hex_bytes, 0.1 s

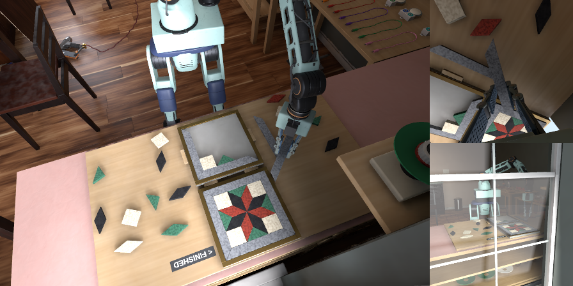R 203 785 433, -5 99 -14, 89 -1 -45, 26. Base. Camera 870, -4 86 51, 100 4 0

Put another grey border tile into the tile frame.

82D75A8007E27F4736DEC800800800
